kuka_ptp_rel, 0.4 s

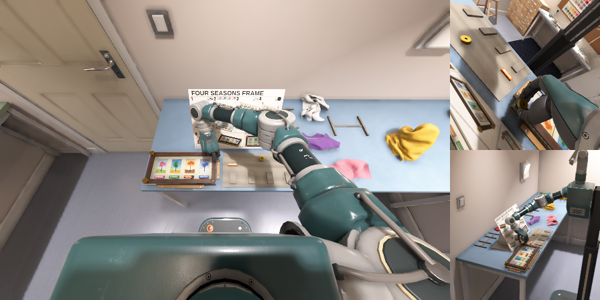R joints 65 0 -96 52 95 -99 -143, 455 52 834, 1 0 -100, -95 -31 -1, 21, tips 14 28 125, 24 64 125, 6 65 125, -10 42 58, -21 41 53. Torso joints 793. Base. Head 0 62. Camera 119 -1 1495, 47 0 -88, 0 -100 0

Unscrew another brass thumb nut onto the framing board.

PTP_REL {A1 -4.57, A2 13.00, A3 9.11, A4 11.86, A5 5.83, A6 17.29, A7 35.54}
GRIP(28.8)
SET_thumb({thumb_x 0.4, thumb_y -3.4, thumb_z 0.2})
SET_index({index_x 0.0, index_y 3.9, index_z 0.2})
SET_middle({middle_x 0.0, middle_y 3.0, middle_z 0.1})
SET_ring({ring_x 0.0, ring_y 0.0, ring_z 1.0})
